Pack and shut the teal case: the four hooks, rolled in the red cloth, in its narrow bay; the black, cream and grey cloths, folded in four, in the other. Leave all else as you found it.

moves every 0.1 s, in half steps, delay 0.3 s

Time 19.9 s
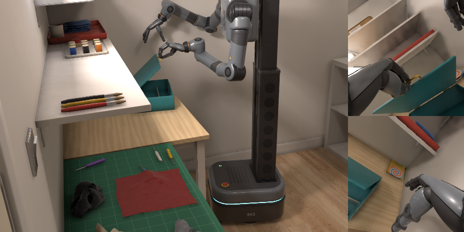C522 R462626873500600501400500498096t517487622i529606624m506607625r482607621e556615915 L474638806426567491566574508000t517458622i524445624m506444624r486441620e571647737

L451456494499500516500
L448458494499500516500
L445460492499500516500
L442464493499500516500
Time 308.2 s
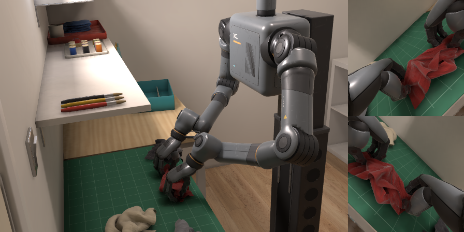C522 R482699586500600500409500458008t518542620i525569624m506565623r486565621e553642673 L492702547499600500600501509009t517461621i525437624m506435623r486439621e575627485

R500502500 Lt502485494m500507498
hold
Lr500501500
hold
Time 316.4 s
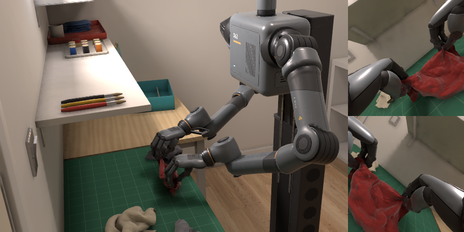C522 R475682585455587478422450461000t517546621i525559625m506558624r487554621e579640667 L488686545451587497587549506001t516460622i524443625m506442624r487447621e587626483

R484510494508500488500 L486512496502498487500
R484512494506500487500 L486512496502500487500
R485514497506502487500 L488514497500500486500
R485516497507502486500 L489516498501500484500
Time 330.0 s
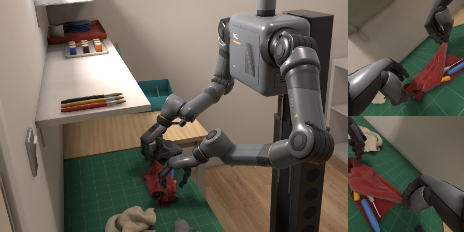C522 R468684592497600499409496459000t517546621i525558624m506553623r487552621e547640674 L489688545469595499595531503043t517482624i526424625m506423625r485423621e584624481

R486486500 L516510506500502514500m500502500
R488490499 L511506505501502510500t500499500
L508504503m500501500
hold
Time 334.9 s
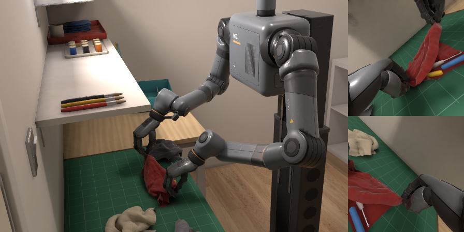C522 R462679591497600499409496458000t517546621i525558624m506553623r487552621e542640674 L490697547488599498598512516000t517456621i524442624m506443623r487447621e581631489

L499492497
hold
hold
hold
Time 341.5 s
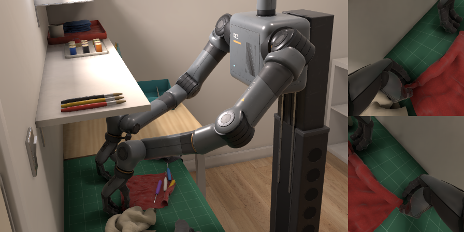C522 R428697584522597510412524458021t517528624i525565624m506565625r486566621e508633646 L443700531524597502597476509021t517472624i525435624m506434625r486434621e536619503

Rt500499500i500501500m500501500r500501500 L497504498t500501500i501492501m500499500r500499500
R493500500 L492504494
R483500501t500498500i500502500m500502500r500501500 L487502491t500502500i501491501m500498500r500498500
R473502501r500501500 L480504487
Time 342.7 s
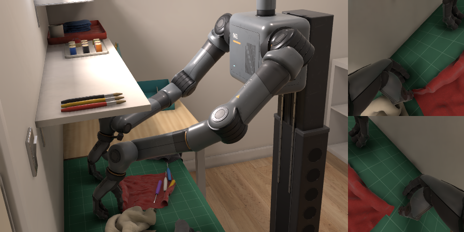C522 R420696585520597509412522458032t517523624i526571624m506571625r485572621e504629643 L436699526523597502597477508036t516478624i526423626m506429625r485428621e532617506

R512464503494496513500 L512460503499504516500
R515470503495496511500 L516470501501504513500t500502500
R521476504494496508500 L522478503501506510500i500501500
R532480509496498507500 L533480505501506510500
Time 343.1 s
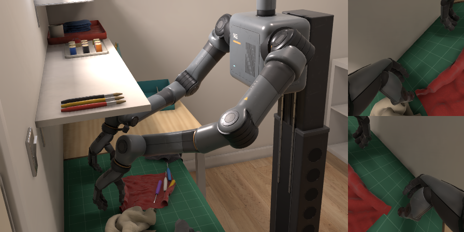C522 R422687585510599505411511455038t517520624i526574625m506574625r485574621e507632651 L438690527511599501599489506040t517480624i526423625m506426625r485426621e538617497

R544480513496498507500 L544478506501506510500
R555480515496498507500 L553478507501506510500
R559480516497498508500 L559480506501508510500
R563484518496498507500 L563482506501506510500e558498464
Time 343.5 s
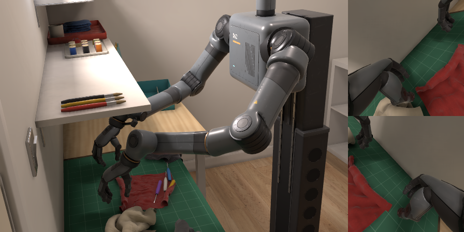C522 R427682587503600501412503453040t517518624i526575625m506575625r485575621e513634658 L443685528502600500600498502040t517481624i526425625m506425625r485425621e546618490

R564486519497496505500 L563484506501506510500e557496468
R564486519498496503500 L565488507502506508500e558498474
R564486519498498503500 L563488506500504507500e556496477
R561490517498500503500 L559490506501504506500
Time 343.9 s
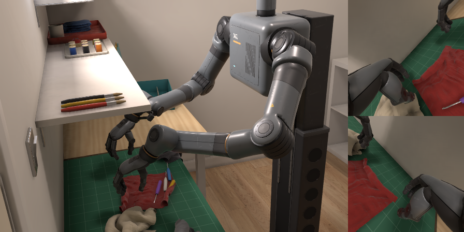C522 R441678590497600498413496451040t517518624i526575625m506575625r485575621e524637667 L456680529494600500600506497041t517481624i526425625m506425625r485425621e558618482

R556492513498498503500 L553492507501504506500
R547496512 L544494506499504504500
R535498512499500502500 L537496503501502503500
R518500505 L521500502
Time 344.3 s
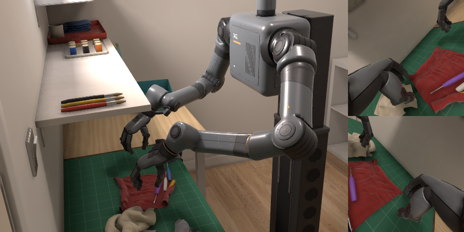C522 R454675594493600496414492450040t517518624i526575625m506575625r485575621e536638676 L470678531488599501599512493041t517481624i526425625m506425625r485425621e571617477

R506500502
hold
L497500501
hold
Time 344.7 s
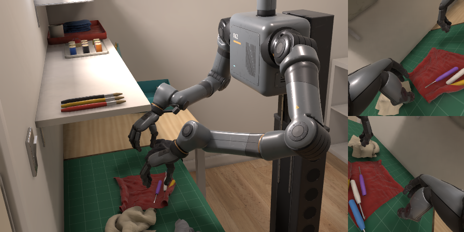C522 R461674596492600495414491450040t517518624i526575625m506575625r485575621e544637680 L476677532486599501599514492041t517481624i526425625m506425625r485425621e578617476

hold
R504500491501502498500t500501500i500499500m500499500r500499500 L505500489501506503500
R506502480501504498500t500502500i500498500m500498500r500498500 L510500478501512506500
R509504472500508500500t500506499m500498499 L515502467503518507500
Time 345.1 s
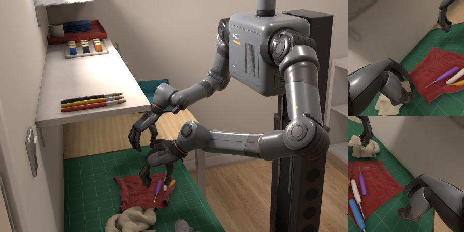C522 R461674596492600495414491450040t517518624i526575625m506575625r485575621e544637680 L476677532486599501599514492041t517481624i526425625m506425625r485425621e578617476

R513506466500510500500t500502500m500498500r500498500 L517502461502522508500
R514508461501512498500t500503500i500499500m500499500 L522502457503524509500
R513510458501516498500t500506499i500497500m500498500r500498500 L523500455503524509500
R515510457501516498500t500501500i500499500m500499500 L521500454503526509500
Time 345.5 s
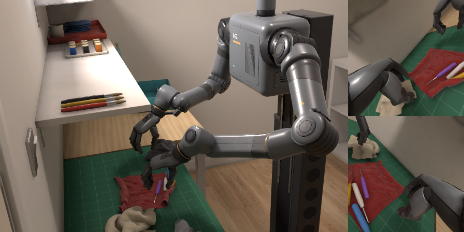C522 R462675592493600496412492454035t517522623i526573624m506573624r485573621e544639676 L478677526482598504597518481041t517481624i526425625m506425625r485425621e582613473

R515512457503516499500t500504500i500498500m500498500r500498500 L520500456505528511500
R513512456503518499500t500498500 L519502457505526511500
R512512457501518498500t500502500i500498500 L518502462503522509500
R512514460499520497500t500498500i500499500m500499500r500499500 L517502468504522508500
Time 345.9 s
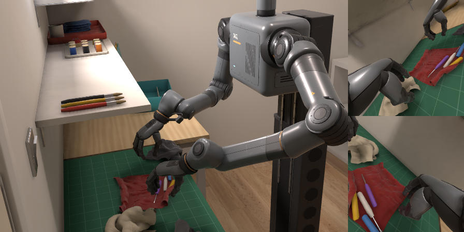C522 R465677583494600497407494464030t517525623i526571624m506572625r485571621e545644666 L483677517476597510589526463041t517481624i526425625m506425625r485425621e589603468

R511516459499524497500t500499500i500499500m500499500e496508449 L516504472507522507500
R510518456502530497500m500499500r500499500e484504448 L514506471508522510500
R510522456502532497500i500501500r500499500e474502449 L513508473508520510500
R509524458501530498500t500504500i500499500m500499500e472498455 L514510476507520507500
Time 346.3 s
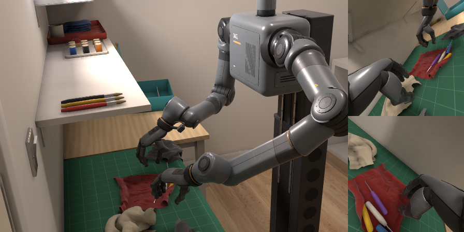C522 R468681573496600499402496479028t517525623i526569624m506570625r485570621e545647655 L487677509472594518579533449041t517481624i526425625m506425625r485425621e591596465

R507524464501528498500t500501500m500499500r500499500e471496461 L512508479506518506500
R505522474499522497500t500502500e470494473 L508506484504512505500
R504522483499514497500t500499500e471494486 L506506492503508502500
R502524494e477494499 L502502497502504501500
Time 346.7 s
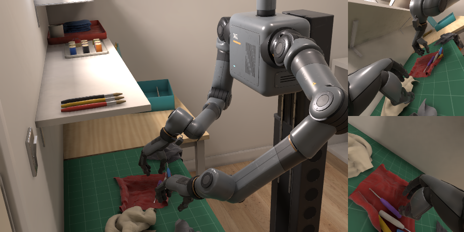C522 R471686564498600500400498502027t517526623i526569624m506569625r485569621e541647644 L490679503469591527568541439041t517481624i526425625m506425625r485425621e590594465

R499524502500502500500e484496506
R501522503e487496508
R499520502e486496507
R499518502e486496507
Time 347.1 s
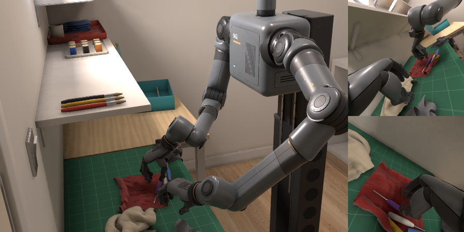C522 R471691560500600500401500512026t517526623i525568624m506568625r486568621e535646640 L491680501469590531564544437041t517481624i526425625m506425625r485425621e588594465

R501518503e486496507
R500514500e487496506
R500512500e488496504
R502510501e492498502
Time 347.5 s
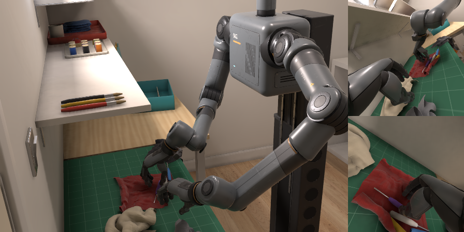C522 R471695561500600500401500512026t517526623i525568624m506568625r486568621e532645642 L491680502469590531564544437041t517481624i526425625m506425625r485425621e588594465

R502508501
hold
hold
hold
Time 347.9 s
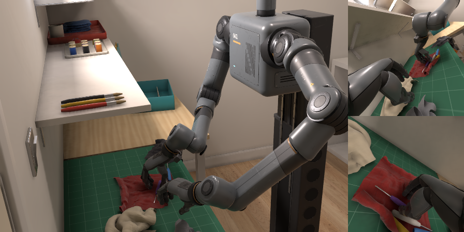C522 R471698561500600500401500512026t517526623i525568624m506568625r486568621e529644643 L491680502469590531564544437041t517481624i526425625m506425625r485425621e588594465

Rt500502500i500498500m500497500r500498500
Ri500499500m500499500
Rt500506499i500497499m500498499
Rt501510498i500495499m500497499
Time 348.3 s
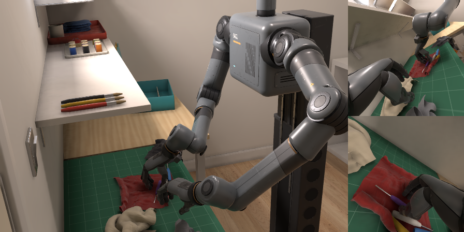C522 R471698561500600500401500512026t517526623i525568624m506568625r486568621e529644643 L491680502469590531564544437041t517481624i526425625m506425625r485425621e588594465

Rt500505499i500497500m500498500r500497500
Rt500498501i500501501
Rm500501501
R503500499t500501500i500499500m500499500
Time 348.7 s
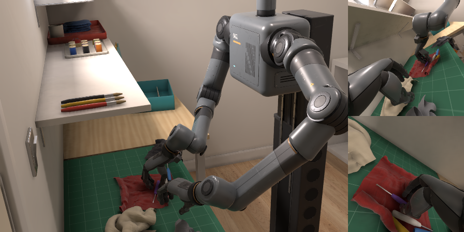C522 R471698561500600500401500512015t517533622i525564624m506565624r486566621e529644643 L491680502469590531564544437041t517481624i526425625m506425625r485425621e588594465

Rt500499500m500499500r500498500
Rt500503500
Rt500500501i500498500m500498500
Rt500501500i500499500m500499500
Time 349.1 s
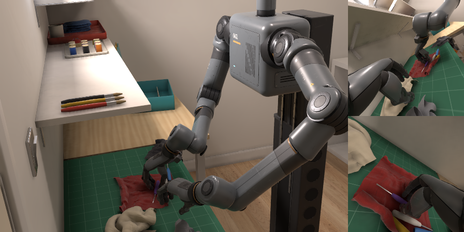C522 R472698561500600500401500512017t517531623i525565624m506565624r486564621e529644643 L491680502469590531564544437041t517481624i526425625m506425625r485425621e588594465

Rt500504499i500497500m500498500
Rt500501500i500501500m500499500
Rt500504499i500499499r500498500
Rt500500501i500498500m500498500
R502500501t500501500i500499500m500499500r500498500
Rt500503499i500498500m500498499
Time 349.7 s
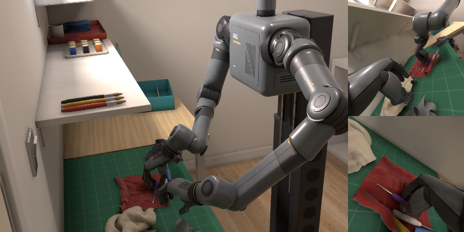C522 R472698561500600500401500512011t517534623i525562624m506562624r486562621e530644643 L491680502469590531564544437041t517481624i526425625m506425625r485425621e588594465

Rt500505498i500497499m500498499
R500500500r500496500
hold
hold
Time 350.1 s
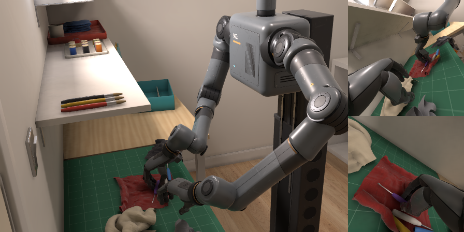C522 R472698561500600500401500512010t517535623i525561624m506561624r486560621e530644643 L491680502469590531564544437041t517481624i526425625m506425625r485425621e588594465

hold
hold
hold
hold
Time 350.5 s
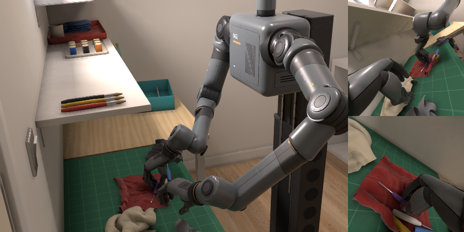C522 R472698561500600500401500512008t517536622i525560624m506560624r487557621e530644643 L491680502469590531564544437041t517481624i526425625m506425625r485425621e588594465

hold
hold
Rt501504499
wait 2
R500492500
R498484499
R497480501500498500500t500503499r500499499
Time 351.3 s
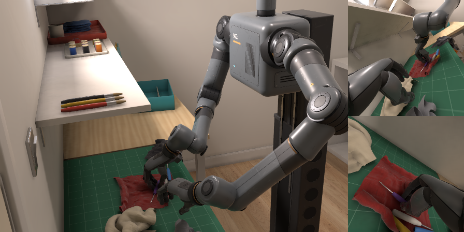C522 R472698561500600500401500512008t517536623i525560624m506560624r487557621e530644643 L491680502469590531564544437041t517481624i526425625m506425625r485425621e588594465

R494482501500496500500
R490488501502494501500
R484492499501492503500
R476494501499488504500r500501500
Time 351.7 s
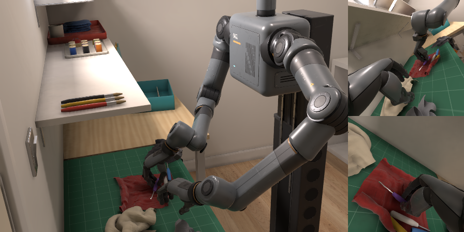C522 R471695561500600500401500511008t517536622i525560624m506560624r487556621e529644643 L491680502469590531564544437041t517481624i526425625m506425625r485425621e588594465

R470496502499486504500
R466496501498482506500
R462498503498480506500
R460498502498482506500
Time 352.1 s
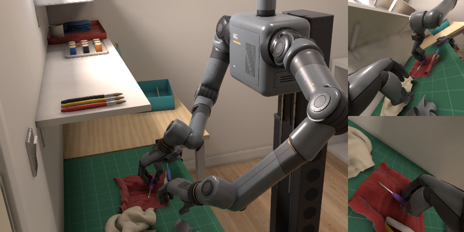C522 R467693561498600500400498503008t517536622i525560624m506560624r487556620e527643644 L491680502469590531564544437041t517481624i526425625m506425625r485425621e588594465

R461498500498482506500e473486515
R466498501498484506500
R469500503500486507500
R476504503498488506500
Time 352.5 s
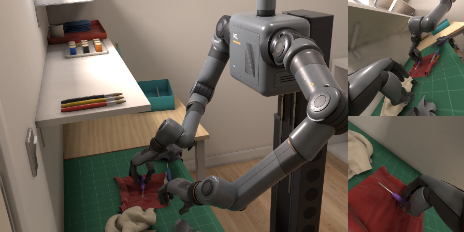C522 R459693561493600499401493489008t517536622i525560624m506560624r487557620e523641648 L491680502469590531564544437041t517481624i526425625m506425625r485425621e588594465

R480508501498490506500
R483512501498492506500
R483516501498494506500
R487516501498496506500
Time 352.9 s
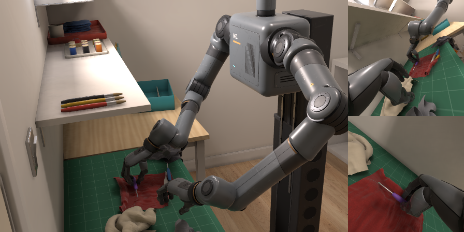C522 R452693561488599497403488479008t517536622i525560624m506560624r487557620e518639651 L491680502469590531564544437041t517481624i526425625m506425625r485425621e588594465

R490514501499496504500t500503500
R494508501499498502500
hold
Ri500497500m500499500
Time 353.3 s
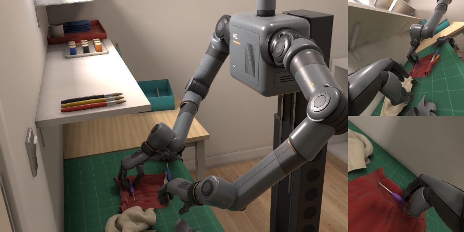C522 R449697561484599496405484474008t517536622i525560624m506560624r487557620e518638651 L491680502469590531564544437041t517481624i526425625m506425625r485425621e588594465

Rt501504499
hold
Ri500497499m500498500
hold
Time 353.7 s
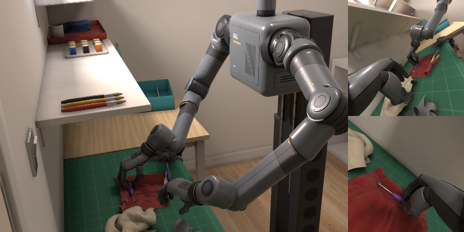C522 R448697561484599495405483474008t517536623i525560624m506560624r487557620e517638651 L491680502469590531564544437041t517481624i526425625m506425625r485425621e588594465

Rt500501500i500499500m500499500
Rt500499500i500501500m500501500
Rt500499500i500502500m500502500r500502500
Rt500499500i500502500m500502500
